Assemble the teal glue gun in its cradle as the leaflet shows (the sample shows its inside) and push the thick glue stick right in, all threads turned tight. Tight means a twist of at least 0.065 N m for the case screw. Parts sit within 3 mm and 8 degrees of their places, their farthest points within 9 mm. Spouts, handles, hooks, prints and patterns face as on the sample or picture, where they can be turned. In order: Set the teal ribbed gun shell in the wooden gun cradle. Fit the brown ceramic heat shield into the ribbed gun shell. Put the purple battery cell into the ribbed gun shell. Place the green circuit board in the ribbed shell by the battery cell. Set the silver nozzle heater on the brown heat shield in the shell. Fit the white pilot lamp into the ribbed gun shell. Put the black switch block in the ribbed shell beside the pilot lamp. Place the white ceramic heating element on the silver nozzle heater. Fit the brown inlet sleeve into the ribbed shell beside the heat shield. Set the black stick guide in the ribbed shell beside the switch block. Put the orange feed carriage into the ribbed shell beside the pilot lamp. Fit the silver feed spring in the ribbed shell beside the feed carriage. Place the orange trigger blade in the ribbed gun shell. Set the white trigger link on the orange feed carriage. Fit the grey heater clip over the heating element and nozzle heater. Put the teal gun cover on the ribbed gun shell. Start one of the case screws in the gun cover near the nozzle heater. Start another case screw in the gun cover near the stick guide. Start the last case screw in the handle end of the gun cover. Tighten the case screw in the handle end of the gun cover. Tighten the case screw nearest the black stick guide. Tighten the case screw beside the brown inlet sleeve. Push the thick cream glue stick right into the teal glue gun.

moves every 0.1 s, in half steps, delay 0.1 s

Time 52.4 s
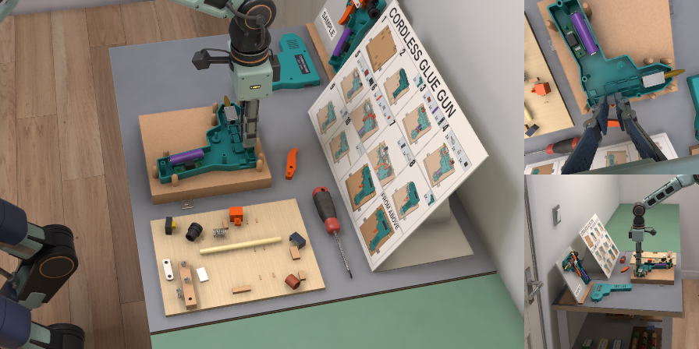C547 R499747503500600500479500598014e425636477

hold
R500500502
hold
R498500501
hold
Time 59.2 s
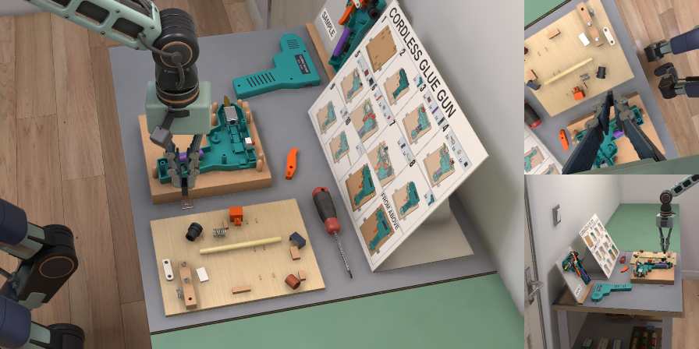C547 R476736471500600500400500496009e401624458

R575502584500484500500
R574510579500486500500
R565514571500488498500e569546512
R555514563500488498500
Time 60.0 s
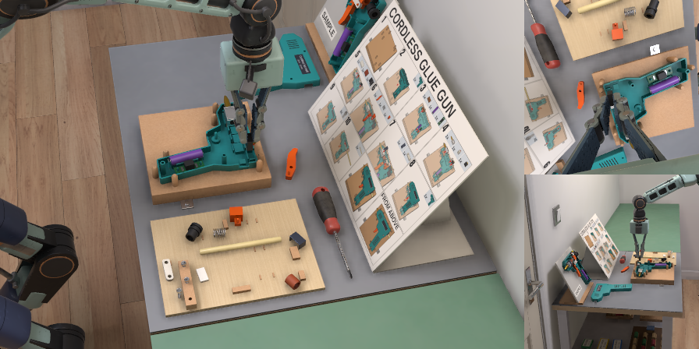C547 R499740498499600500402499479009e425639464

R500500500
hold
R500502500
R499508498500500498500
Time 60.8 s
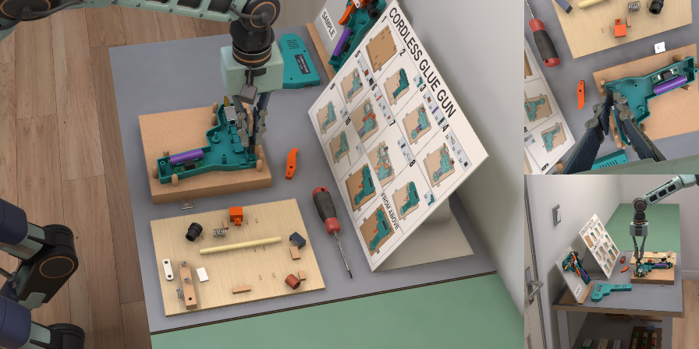C547 R499743498500600500402500479009e426640463

R500508500
R502506500
R502504500
R502506500
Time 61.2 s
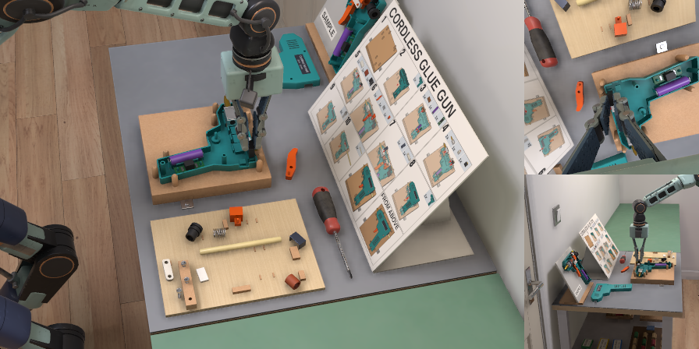C547 R500745498500600500402500479009e426640463

R500510500
R500512500
R500512500
R500508500
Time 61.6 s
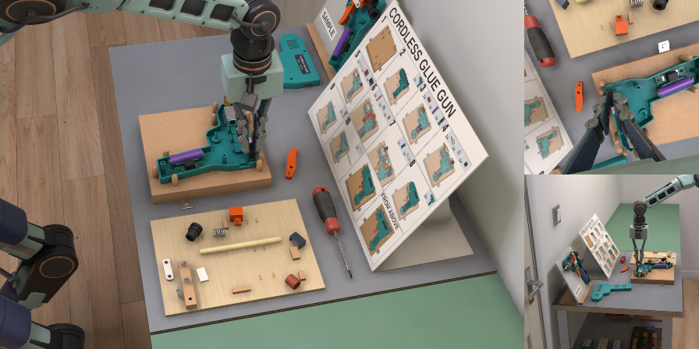C547 R500747498500600500402500479009e427641463

hold
hold
R500500500500500500504
hold
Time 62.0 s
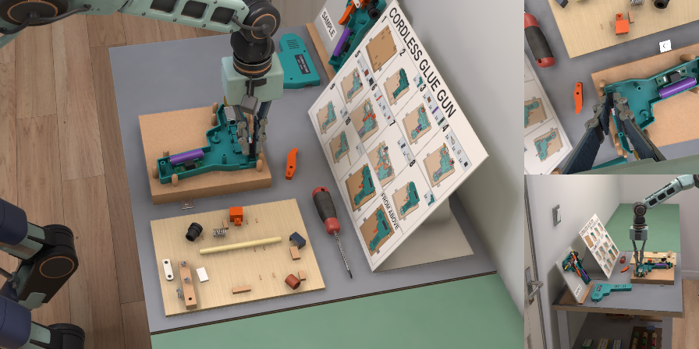C547 R500748498500600500402500479009e427641463

hold
hold
R500498498
R500490498
R500482500
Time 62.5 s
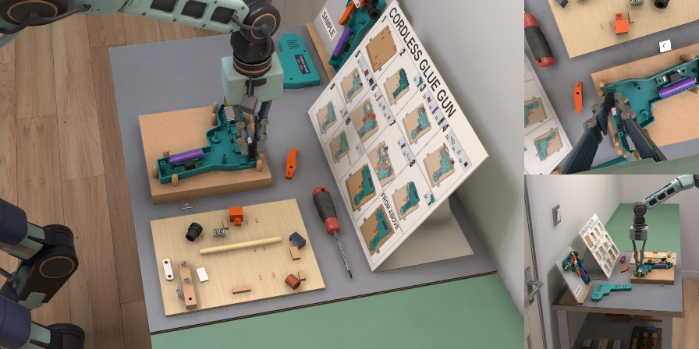C547 R500747498500600500402500479014e427641463

R500474502
R499472496500502500500
R491478471500518500500
R481488444500538500519
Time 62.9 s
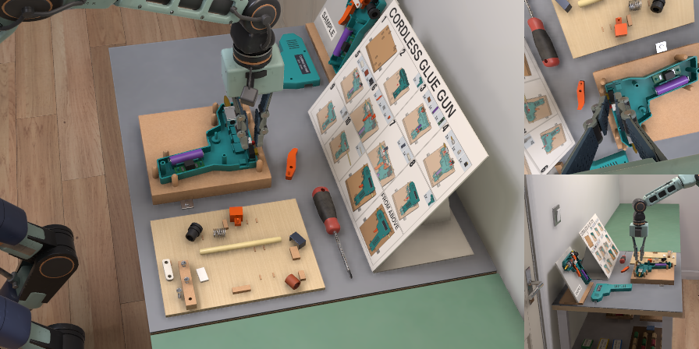C547 R499742497501600500402501481014e424638463

R474490418500554500500
R470488402500562500500
R468490394501568502500
R466494391501572502500
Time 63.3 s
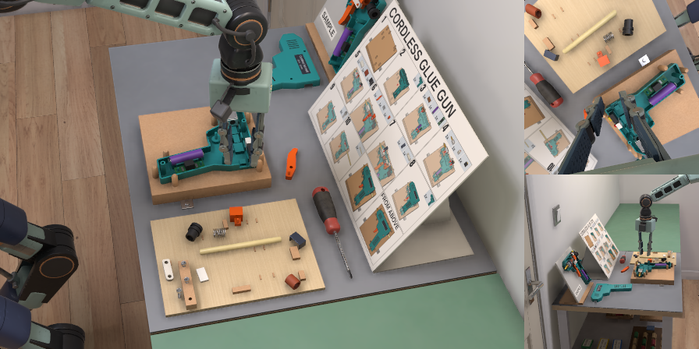C547 R493739478501600500403501523033e414632459

R466500391500572502500
R466504393498570500500e470488480
R468510394498570500500
R468516394500568502500
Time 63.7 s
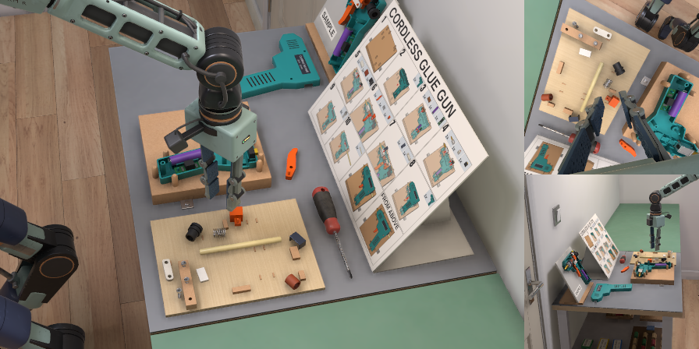C547 R486740455501600500429500570033e407629455

R472528409500558502500
R479540431500544500500
R487542458500528500500
R493534480498514500500
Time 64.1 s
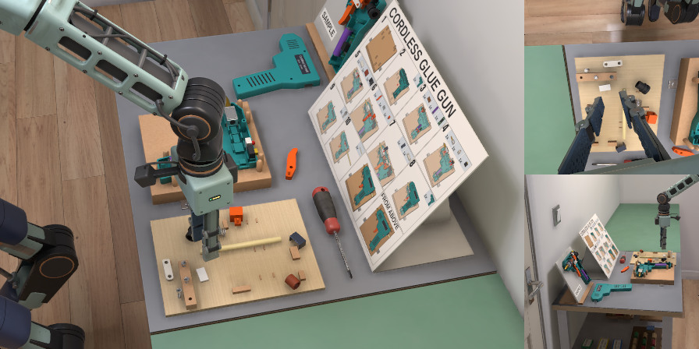C547 R480747437500600501462499593033e407631450

R498520493
hold
hold
hold
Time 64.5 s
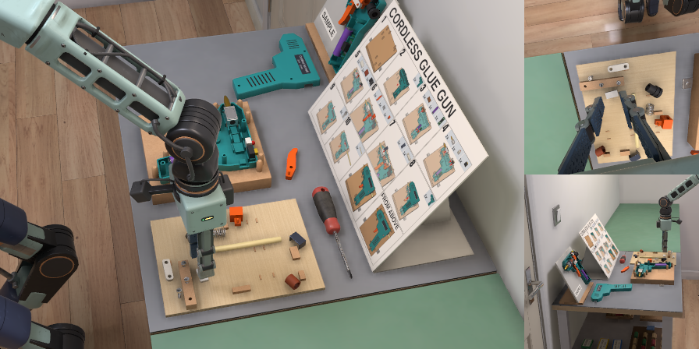C547 R480750435500600500466500594033e408631450

R500500500
R500506500
R500516500
R500524500
R500528500
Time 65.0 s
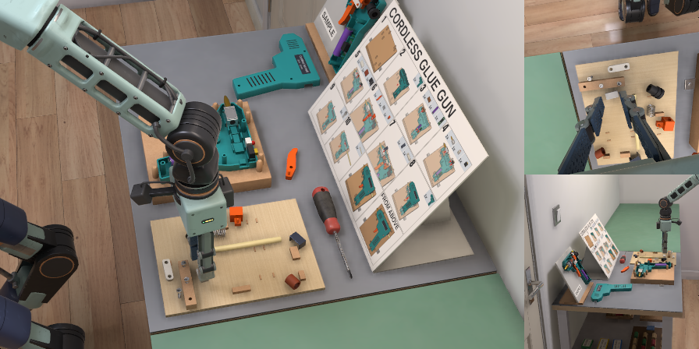C547 R480753435500600500466500594033e409632449

R500524500
R500520500
R500514500
hold
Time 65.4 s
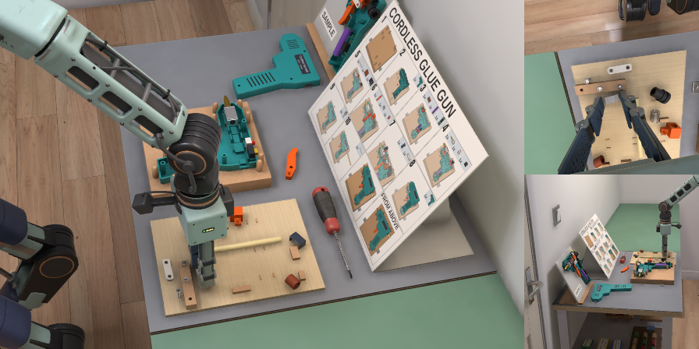C547 R480758435500600500466500594033e411634448

R498500500502500500489
hold
R500500500
hold
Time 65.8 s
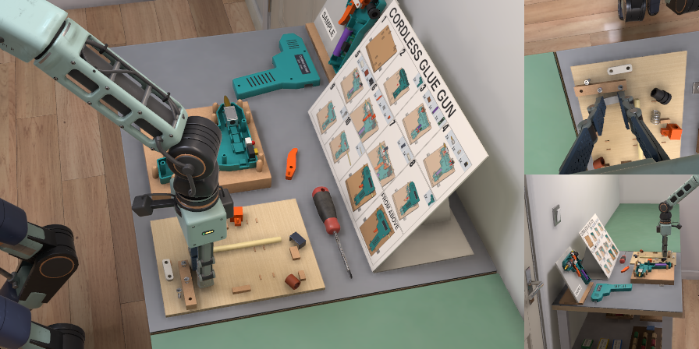C547 R480758435500600501466499594026e411634448

hold
R500500500500500500494
hold
hold
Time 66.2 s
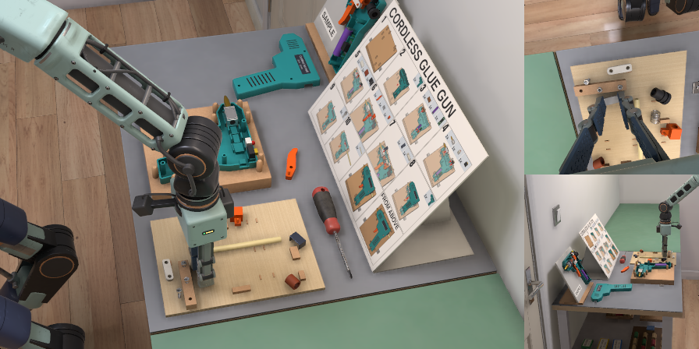C547 R480758435500600501466499594025e411634448

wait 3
R500498500
R500488500
R500474500
R500462500
R501454504
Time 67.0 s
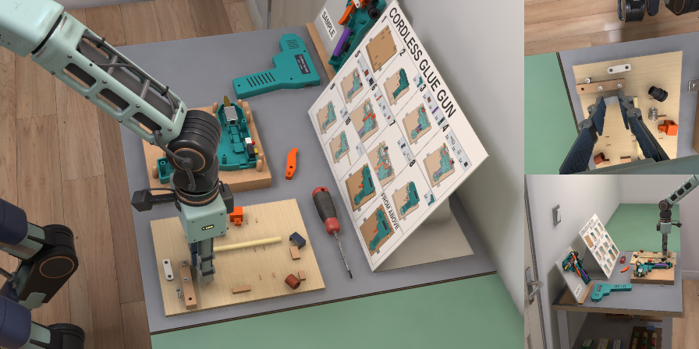C547 R480753435500600501466500594025e409632449

R504446519
R506442543500502502500
R508456578500504502500
R510476605500504500500
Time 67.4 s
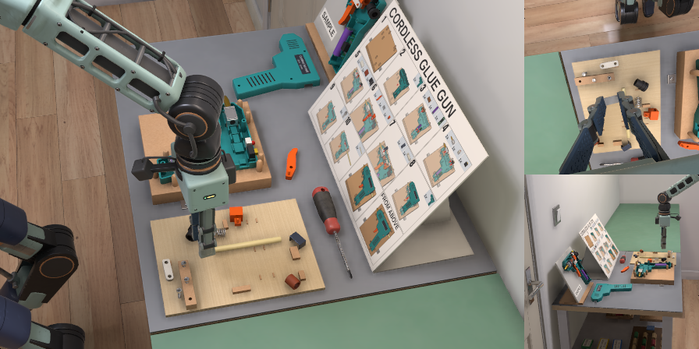C547 R481741445500600500467500594025e406628456

R513486618500506500500e503488540
R514488621500506500500
R514492621502506500500
R514496623502506500500
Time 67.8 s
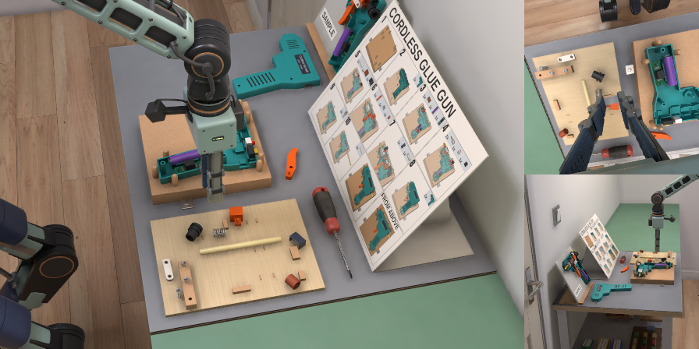C547 R484739471500600500471500596025e408626465

R514498623
R512502620500504500500
R512506622500506498500
R514508621502506499500
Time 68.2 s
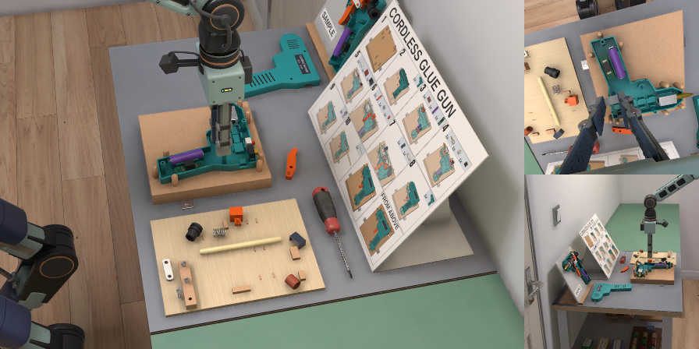C547 R487739498500600499475501597025e413627475

R512508614502506500500
R511508599e531520534
R509506576502504499500e523516524
R506504551e514510518
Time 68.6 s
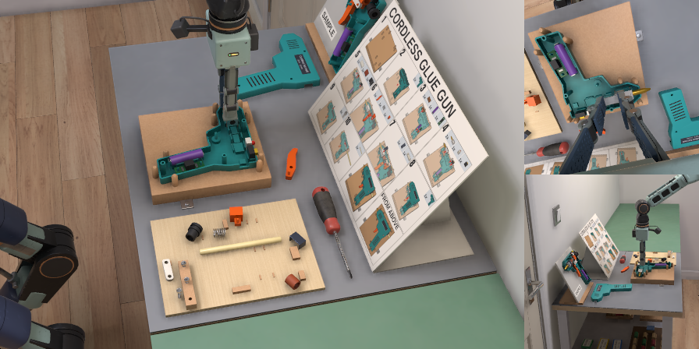C547 R489741519500600500479500598025e420631483

R502502525e506504510
Re502502500
hold
hold
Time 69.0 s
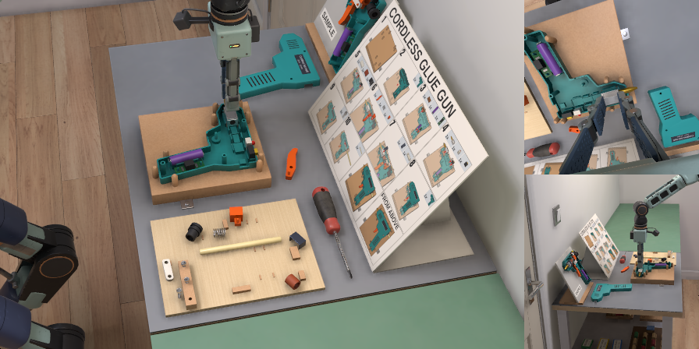C547 R490741522500600500479500598025e420632484

R500508498
R499516496
R499518498
R500516498
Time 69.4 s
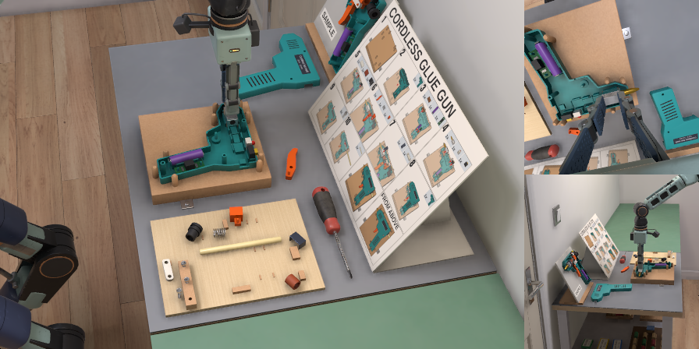C547 R490744522500600501479499598025e421633484

R500514500
R500512500
R500508500
hold
